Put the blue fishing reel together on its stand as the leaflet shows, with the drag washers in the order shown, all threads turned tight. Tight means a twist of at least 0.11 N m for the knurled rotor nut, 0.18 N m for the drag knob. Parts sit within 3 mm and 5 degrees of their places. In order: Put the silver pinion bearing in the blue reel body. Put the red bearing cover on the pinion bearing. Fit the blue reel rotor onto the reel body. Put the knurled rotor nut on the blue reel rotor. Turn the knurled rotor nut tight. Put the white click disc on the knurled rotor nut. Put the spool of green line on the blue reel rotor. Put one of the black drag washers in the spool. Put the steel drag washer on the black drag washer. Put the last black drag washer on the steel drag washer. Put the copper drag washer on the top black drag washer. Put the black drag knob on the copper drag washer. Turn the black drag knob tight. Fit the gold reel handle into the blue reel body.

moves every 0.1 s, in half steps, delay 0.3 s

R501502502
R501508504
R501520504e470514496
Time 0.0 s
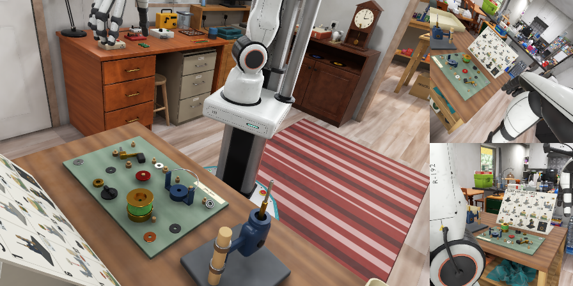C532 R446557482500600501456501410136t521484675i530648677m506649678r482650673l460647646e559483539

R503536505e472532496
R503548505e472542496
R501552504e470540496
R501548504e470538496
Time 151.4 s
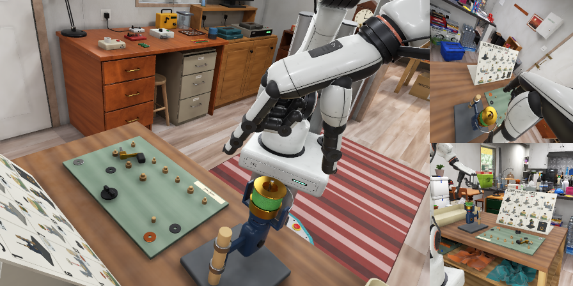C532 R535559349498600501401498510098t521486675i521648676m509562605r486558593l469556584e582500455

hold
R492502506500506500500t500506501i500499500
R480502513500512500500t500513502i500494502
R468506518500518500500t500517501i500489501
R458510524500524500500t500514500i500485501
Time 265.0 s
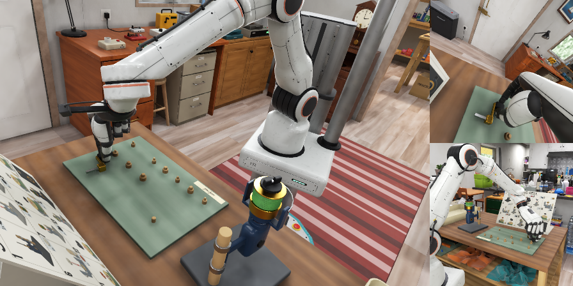C532 R445620416501600500449501586000t520560675i522596677m509565589r486561579l469559572e545512448

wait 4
Rt501507498i501493499
Rt500501500i500499500
Rt500499500i500501500
Rt500499500i500502500
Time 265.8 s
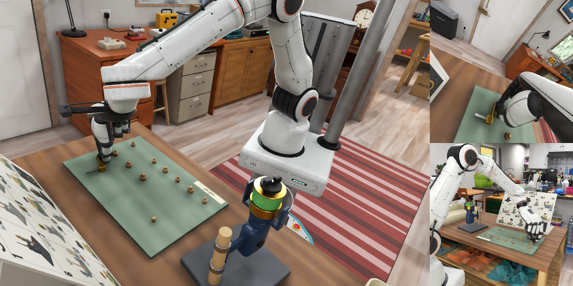C532 R445620416500600500449501586000t520560675i522596677m509565589r486561579l469559572e545512448

Rt500498500i500502500
Rt500498500i500502500
Rt500489500i500508500m500499505r500498503l501498503
Rt501483501i500510501m500497510r500496505l500498505
Rt501483501i500510501m500497511r500497509l501497508
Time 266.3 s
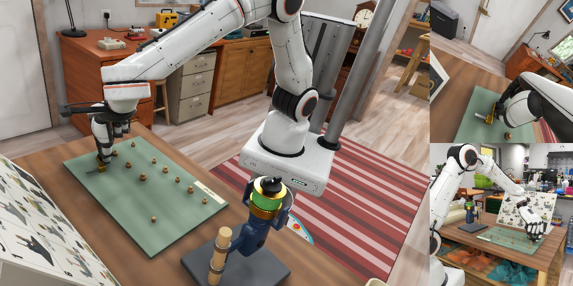C532 R445620416500600500449501586003t520557676i522598677m509565589r486561579l469559572e545512448

Rt501489501i500508501m500499509r500499506
R503502503m500500506r500500504l500500504
Rt500497500m500501504r500500503l500500502
R503500505r500500503l500500502
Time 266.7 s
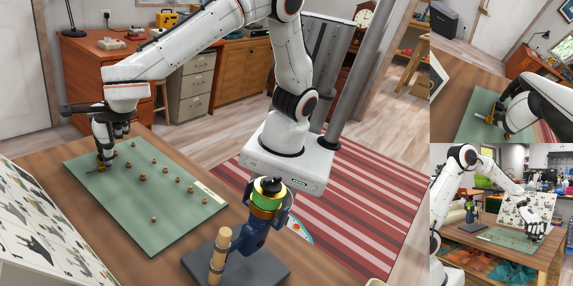C532 R445620416500600500449501586021t521542677i522607678m509561598r486558585l469557578e545512448

R500498506i499501500r500500503l501500502
R500490508m500500501r500500503l501500502
R500474506i500497500
R503456503i500495500l500499501
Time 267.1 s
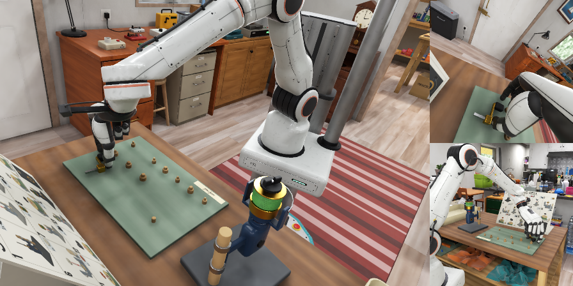C532 R445620416500600500449500586029t521536677i522611678m509562605r486558591l469556582e545512448

R504446501i500494500
R504442501i500494500
R502444501i500495500
R502458501i500495500
